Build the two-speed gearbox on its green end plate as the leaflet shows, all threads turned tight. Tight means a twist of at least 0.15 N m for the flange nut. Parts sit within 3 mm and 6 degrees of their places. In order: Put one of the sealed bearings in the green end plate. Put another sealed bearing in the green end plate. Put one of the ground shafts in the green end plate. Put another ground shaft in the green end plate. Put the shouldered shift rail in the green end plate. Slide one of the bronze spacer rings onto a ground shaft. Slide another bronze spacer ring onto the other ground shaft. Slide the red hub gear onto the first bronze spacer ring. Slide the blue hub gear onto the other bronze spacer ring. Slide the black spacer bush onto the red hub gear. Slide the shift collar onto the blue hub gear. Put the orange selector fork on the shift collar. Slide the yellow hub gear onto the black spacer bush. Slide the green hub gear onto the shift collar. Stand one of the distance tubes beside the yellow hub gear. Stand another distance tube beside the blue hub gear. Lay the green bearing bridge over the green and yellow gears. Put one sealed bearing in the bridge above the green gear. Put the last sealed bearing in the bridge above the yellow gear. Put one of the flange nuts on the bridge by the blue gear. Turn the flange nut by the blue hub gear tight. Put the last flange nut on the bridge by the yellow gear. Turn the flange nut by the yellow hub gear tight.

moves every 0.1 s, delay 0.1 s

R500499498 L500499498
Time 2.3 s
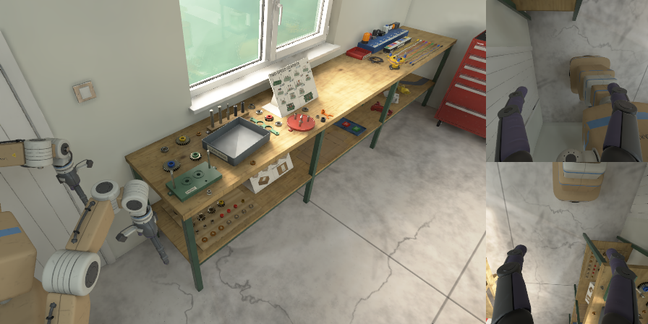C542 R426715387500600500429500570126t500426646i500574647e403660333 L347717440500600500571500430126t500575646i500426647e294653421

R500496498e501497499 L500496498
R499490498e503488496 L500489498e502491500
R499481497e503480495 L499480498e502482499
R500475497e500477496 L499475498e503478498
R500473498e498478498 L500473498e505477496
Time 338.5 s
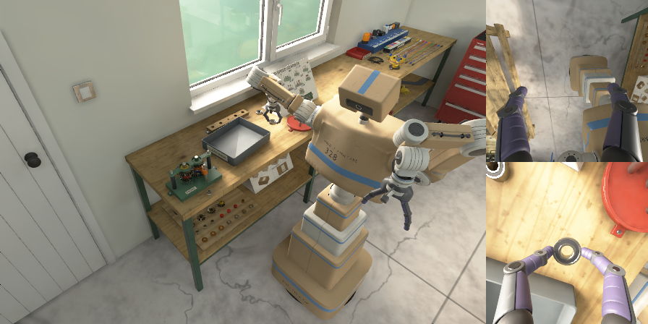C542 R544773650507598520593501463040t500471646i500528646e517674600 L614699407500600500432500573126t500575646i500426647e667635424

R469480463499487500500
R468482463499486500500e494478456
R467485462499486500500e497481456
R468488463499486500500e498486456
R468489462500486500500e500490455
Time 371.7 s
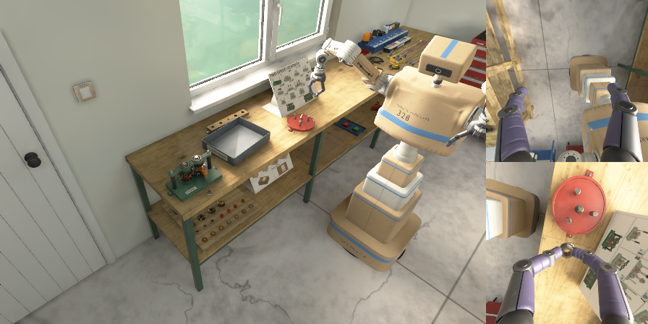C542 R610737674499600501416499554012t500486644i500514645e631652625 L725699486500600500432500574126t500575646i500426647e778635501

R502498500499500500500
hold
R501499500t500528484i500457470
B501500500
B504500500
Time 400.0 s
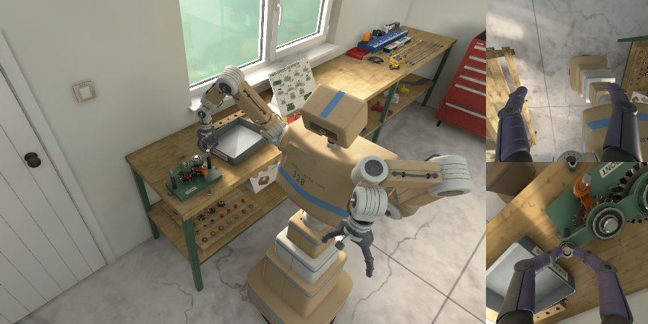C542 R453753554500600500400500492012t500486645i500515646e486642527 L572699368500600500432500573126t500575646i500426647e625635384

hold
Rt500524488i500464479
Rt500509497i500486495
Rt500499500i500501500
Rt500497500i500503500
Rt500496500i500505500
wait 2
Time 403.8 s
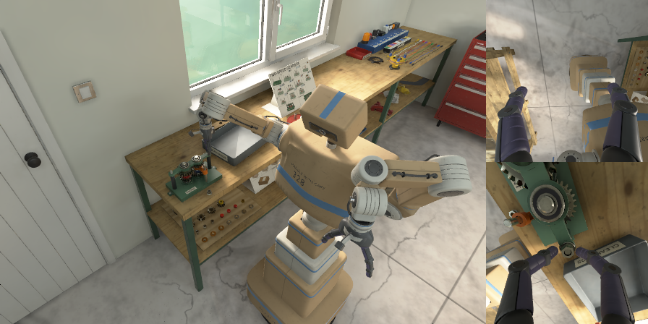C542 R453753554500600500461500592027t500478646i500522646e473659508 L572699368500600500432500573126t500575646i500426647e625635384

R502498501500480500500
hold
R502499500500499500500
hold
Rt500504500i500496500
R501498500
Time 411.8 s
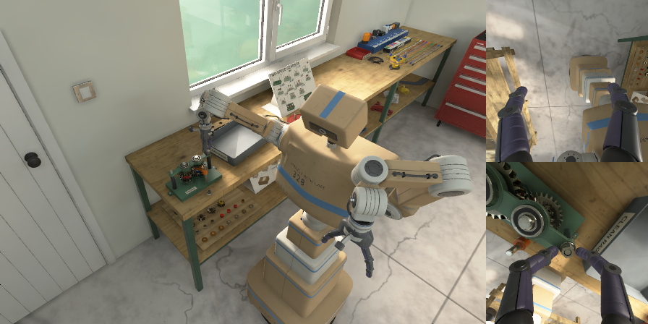C542 R453753554501600500510500599027t500478646i500522646e473657509 L572699368500600500432500573126t500575646i500426647e625635384

R502498500500452500500
R501498500500459500500
R501499500499471500500
R502499501499487500500
hold
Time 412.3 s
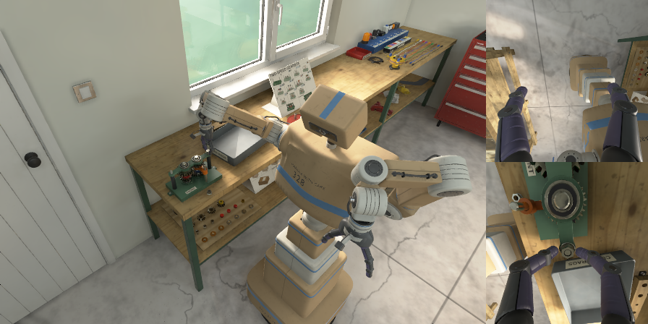C542 R453753554501600500442500581027t500478646i500522646e472660507 L572699368500600500432500573126t500575646i500426647e625635385

R501498500
hold
Rt500505500i500496501
hold
Rt500505500
Rt500505500i500494500
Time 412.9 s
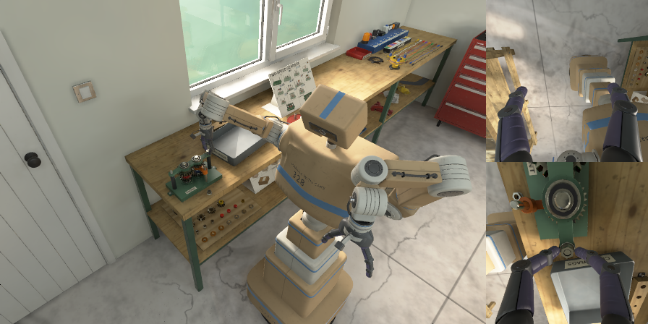C542 R453753554501600500442501581021t500481646i500519647e472660508 L572699368500600500432500573126t500575646i500426647e625635385

Rt500504499i500494498
Rt500515494i500478491
Rt500525486i500463478
Rt500528484i500460474
R502498500501507500500i500461476
R502498500501521500500t500526486i500462477e503495500
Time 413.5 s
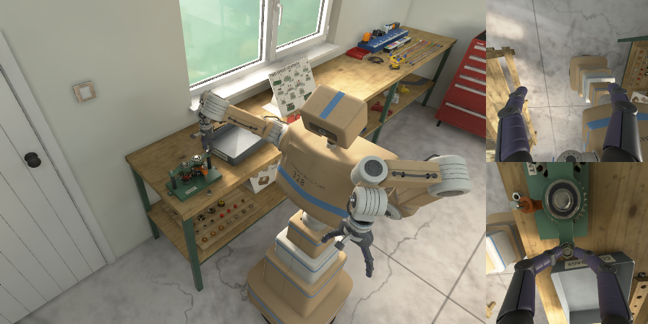C542 R453753554500600500443500582012t500486645i500515646e472660508 L572699368500600500432500573126t500575646i500426647e625635385

R502498500500534500500
R502498500499544501500
R502498500500549500500
R502498500500552500500
R502498500500553500500e506490505
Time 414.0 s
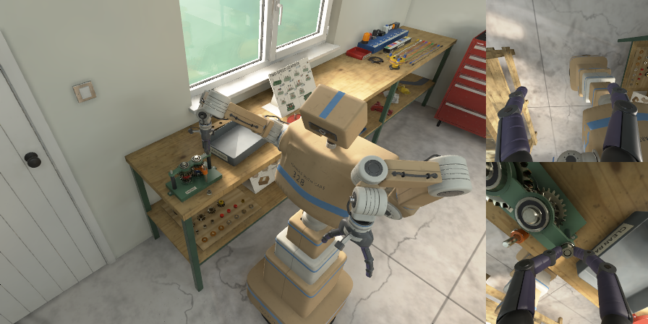C542 R453753554501600500513500599012t500486645i500515646e473658509 L572699368500600500432500573126t500575646i500426647e625635384

R502497500500552500500
R502497500500551500500
R502497500500551501500
R503497499500551501500
R503497499500552500500
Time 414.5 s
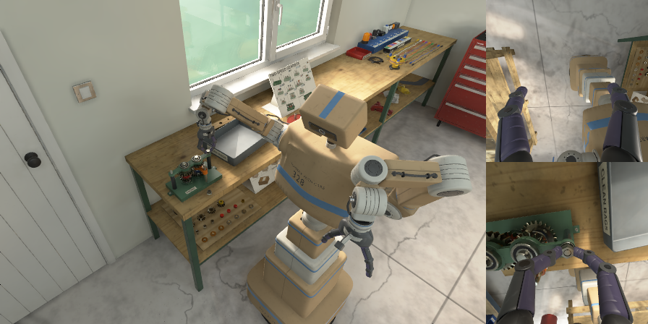C542 R453753554500600500589500545012t500486645i500515646e476653512 L572699368500600500432500573126t500575646i500426647e625635384

R502497499500552500500e506492507
R502497499500551500500t500525487i500463478
R502497499500552501500
R502497499500552500500
R502497499500551500500
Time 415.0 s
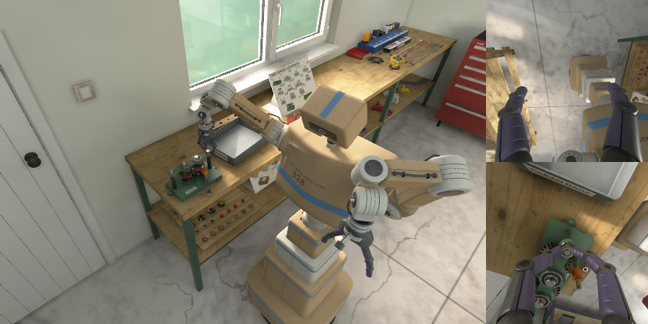C542 R453754554500600500587500450012t500486645i500515646e478650515 L572699368500600500432500573126t500575646i500426647e625635384

R502497499500551500500i500465479e506493507
R502497499500552501500
R502497499500552501500
R501497499500551500500
R501497499500552500500t500524488i500465480e505494508
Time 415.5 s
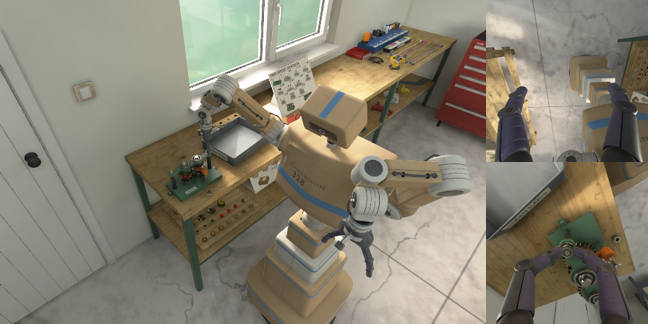C542 R453754554500600500509500400012t500486645i500515646e481647519 L572699368500600500432500573126t500575646i500426647e625635384

R501497499500552500500
R501497499500551500500
R501497499500551500500
R501497499500552500500
R501497500500548500500t500523488i500466481e506495509
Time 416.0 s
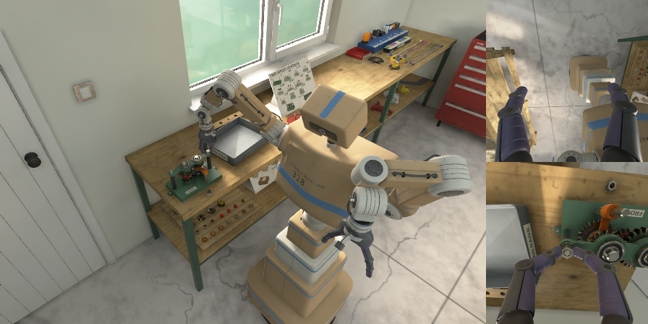C542 R453754554501600500422500437013t500486646i500515646e484644523 L572699368500600500432500573126t500575646i500426647e625635384

R501497500501541500500
R501497499501528500500
R501497500500513501500
hold
hold
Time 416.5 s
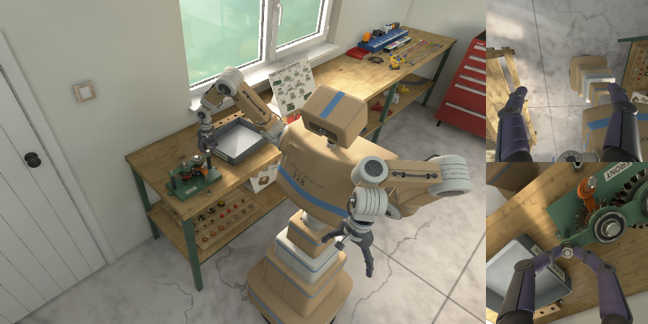C542 R453753554500600500401500483013t500485646i500515646e485643526 L572699368500600500432500573126t500575646i500426647e625635384

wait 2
Rt500513495i500481492
Rt500501500i500499500
Rt500498500i500502500
Rt500496500i500504500
Rt500495499i500506499
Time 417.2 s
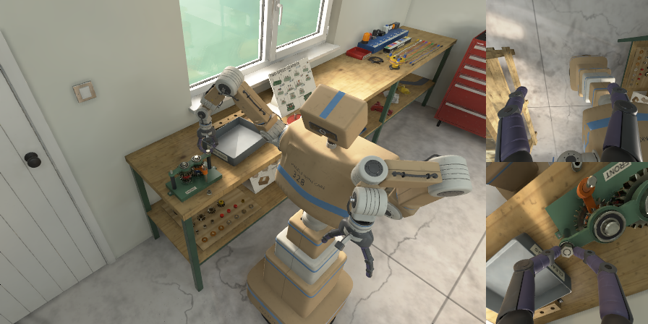C542 R453753554500600500401500483018t500482646i500517647e486642526 L572699368500600500432500573126t500575646i500426647e625635384

Rt500494499
Rt500497500
Ri500501500
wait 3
R502490499t500498500i500502500
R502482499500499500500
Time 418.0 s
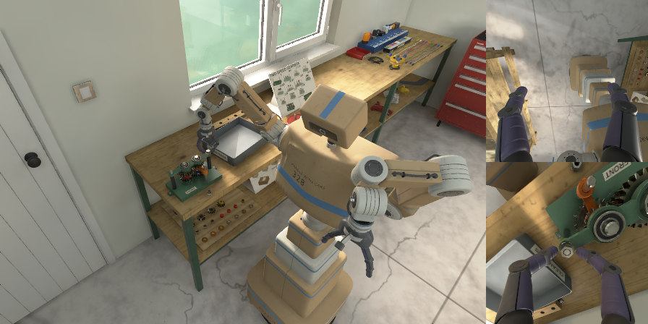C542 R453753554500600500401500484028t500477646i500522646e486642526 L572699368500600500432500573126t500575646i500426647e625635384

R502480499500494500500
R501483497500488500500
R501490495500480500500
R501495493500472500500
R502498492500467500500e499501491
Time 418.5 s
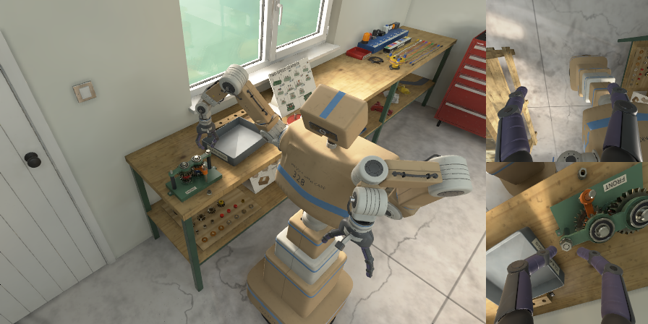C542 R453746552500600500406500466032t500475646i500524646e490639522 L572699368500600500432500573126t500575646i500426647e625635384

R502498491500463500500e499501491
R502498491500463500500
R502498491500462500500
R502498491500462500500
R502498491500463500500
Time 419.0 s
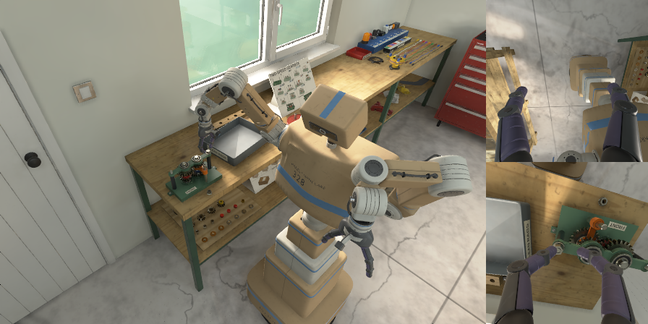C542 R454745547500600500448500414032t500475646i500524646e489640516 L572699368500600500432500573126t500575646i500426647e625635384

R502499491500463500500
R502499491500462500500e499502491
R501499491499461500500e500502492
R502499491499462500500e499503491
R502500491500462500500e499504489
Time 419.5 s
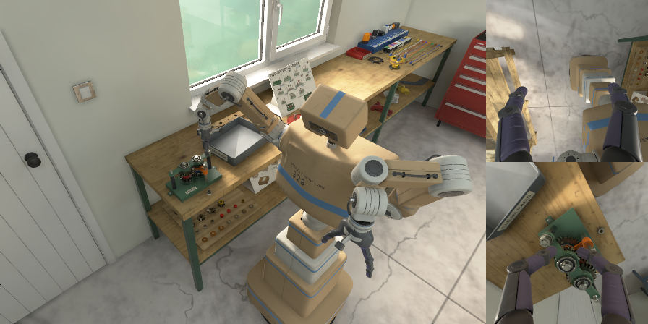C542 R454745542500600500517500401032t500475646i500524646e489641511 L572699368500600500432500573126t500575646i500426647e625635384

R501499491500463500500e499503489
R502499491500463500500e499504489
R502499492500463500500e499504489
R502500491500462500500e499504490
R502500491500462500500
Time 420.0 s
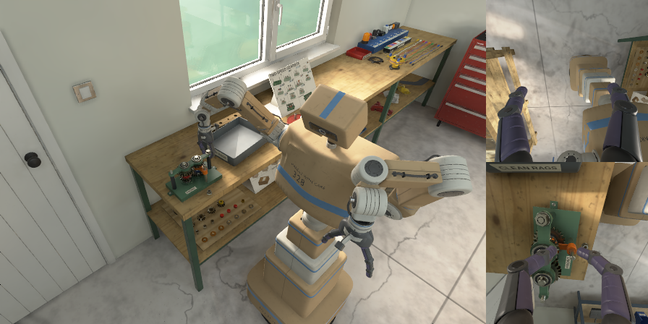C542 R454746537500600500578500437032t500475646i500524646e489643504 L572699368500600500432500573126t500575646i500426647e625635384

R502499491500462500500
R502499492500463500500
R501500491499462500500
R501500491499463500500
R502499492500463500500e502502492
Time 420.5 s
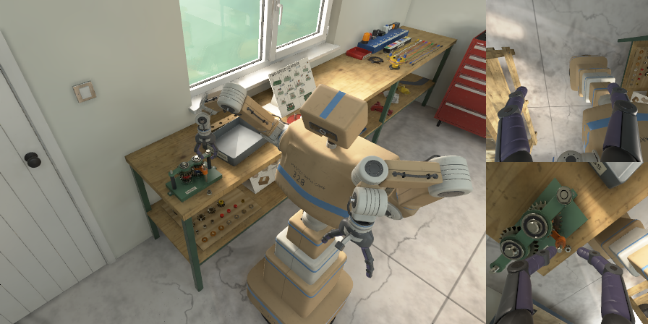C542 R454746532500600500600500504032t500475646i500524646e488645498 L572699368500600500432500573126t500575646i500426647e625635384

R502499491500462500500e503502492
R502499491499462500500
R502500491499462500500
R502500492500462500500
R501499492500462500500
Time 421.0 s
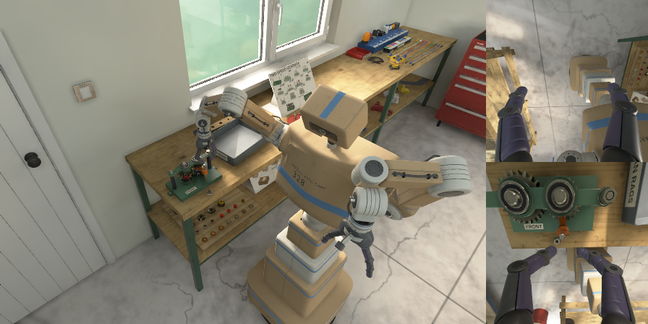C542 R455747527501600500573500568032t500475646i500524646e489647494 L572699368500600500432500573126t500575646i500426647e625635384

R501499491500462500500e502503492
R501499491500462500500e503502493
R502500491499462500500
R502500491499462500500
R502500491500462500500
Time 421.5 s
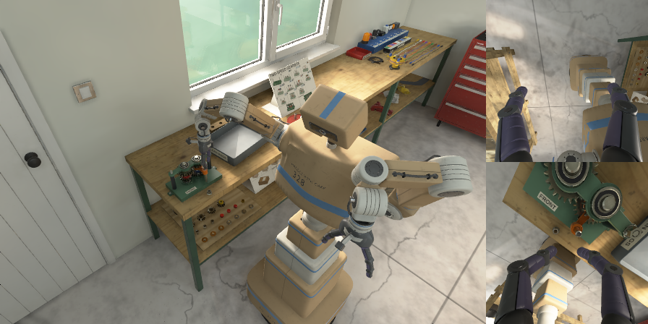C542 R455747522501600500510500599032t500475646i500524646e490649489 L572699368500600500432500573126t500575646i500426647e625635384

R502501492500463500500
R501505492499462500500e499506493
R501511492499463500500e496508494
R501520493500467500500
R502529493500470500500
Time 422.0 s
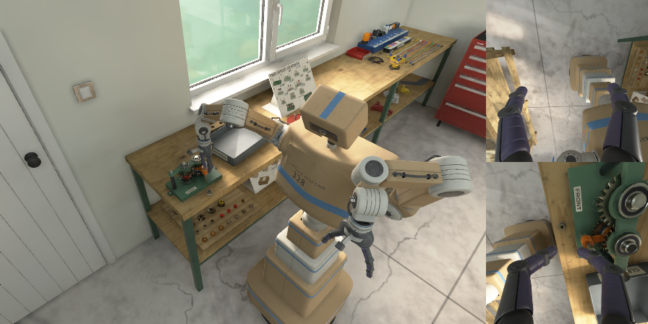C542 R455750518501600500448500585032t500475646i500524646e490652484 L572699368500600500432500573126t500575646i500426647e625635384

R502536494499473500500
R502538495499477500500
R501534496500482501500
R501528497500485501500
R501519498500489501500e493513499
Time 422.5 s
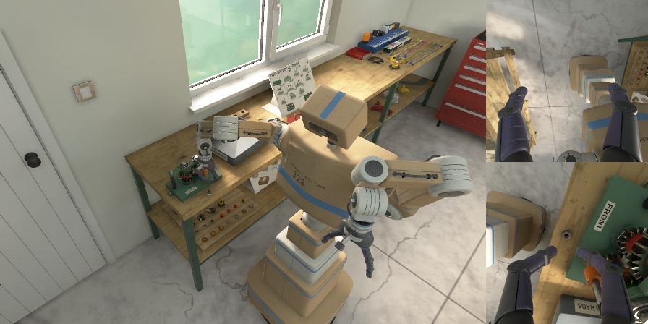C542 R456769514501600500412501547032t500475646i500524646e482666479 L572699368500600500432500573126t500575646i500426647e625635384

R502510499500494500500e496507501
R502505500499497500500
R501502500
hold
R501499500
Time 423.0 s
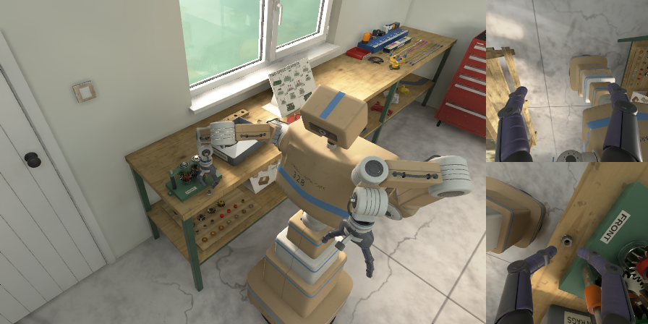C542 R456776513501600500407501536032t500475646i500524646e480671479 L572699368500600500432500573126t500575646i500426647e625635385

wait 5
R500499501
hold
hold
hold
R501508501501499500500
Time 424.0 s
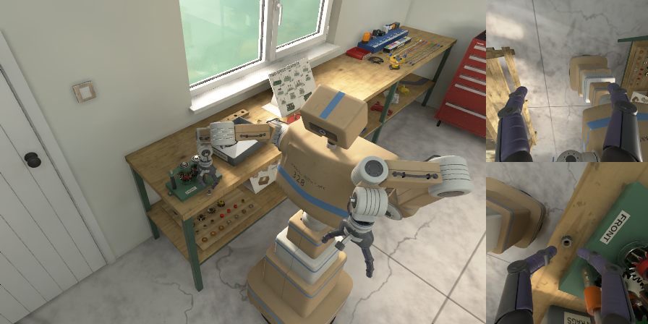C542 R455776513500600500407501536032t500475646i500524646e480671479 L572699368500600500432500573126t500575646i500426647e625635385

R501516501
R501518501500500501500
R501516501
R501512501
R501506501
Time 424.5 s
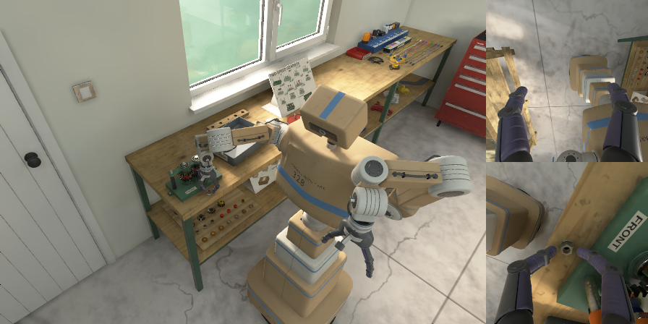C542 R456785513500600500406500535032t500475646i500524646e477678479 L572699368500600500432500573126t500575646i500426647e625635385

hold
Ri500502501
hold
Ri500504501
hold
Ri500505501
Rt500506500i500498501
Rt500511500i500497501
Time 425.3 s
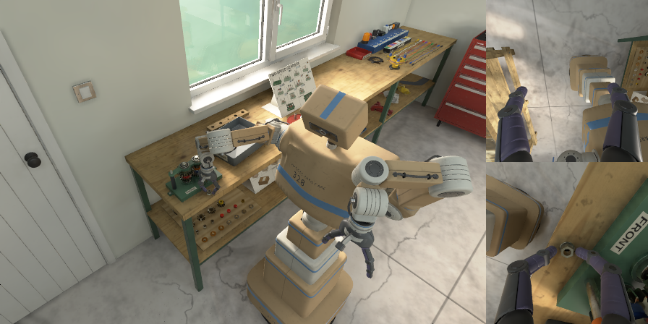C542 R456786513499600501406499535029t500476646i500522646e477679478 L572699368500600500432500573126t500575646i500426647e625635384

Rt500508500i500496500
Rt500505500i500495500
Rt500502500i500495500
Rt500506498i500492497
Rt500519491i500474487
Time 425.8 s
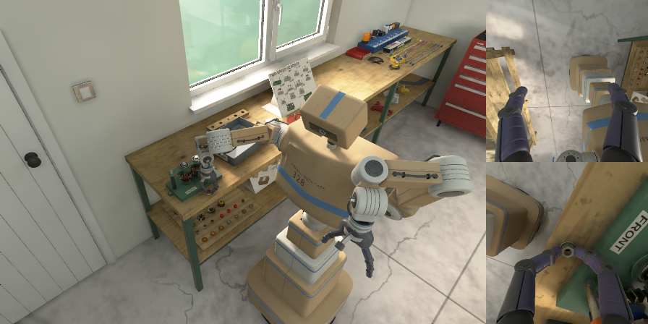C542 R456786514500600500406500535016t500484647i500517647e477679479 L572699368500600500432500573126t500575646i500426647e625635385

Rt500530483i500460475
Ri500462476
Ri500460475
Rt500528484i500459474
Rt500529483i500458473
hold
R501497500
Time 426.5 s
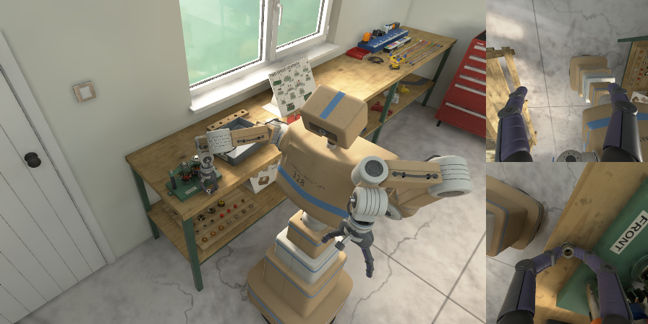C542 R456786513500600500406500535012t500487645i500516646e477679479 L572699368500600500432500573126t500575646i500426647e625635385

R500490500
R498481501500498500500
R492470502500495500500
R485462502500491500500
R479458503500488500500e506473511
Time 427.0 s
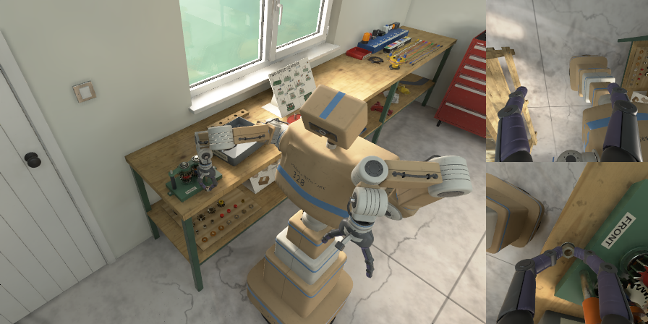C542 R454778514500600500405500532012t500487645i500516646e479674479 L572699368500600500432500573126t500575646i500426647e625635385

R475456504500486500500
R472457504500484500500
R470461504500483499500
R466466505500481499500
R462472506500479500500
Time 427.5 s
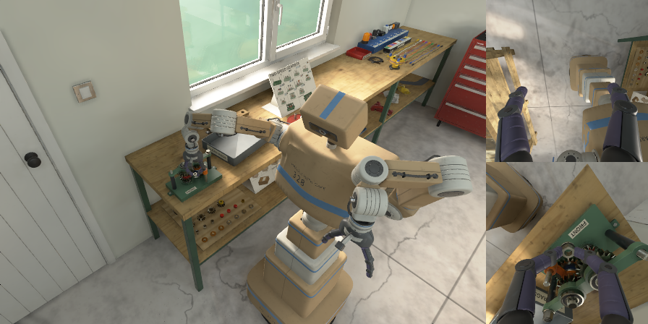C542 R439756515500600500400500505012t500487645i500516646e480662487 L572699368500600500432500573126t500575646i500426647e625635385

R461479505499479501500
R460484505499478501500
R465488505500480501500
R471491504500484500500
R480493502500488500500
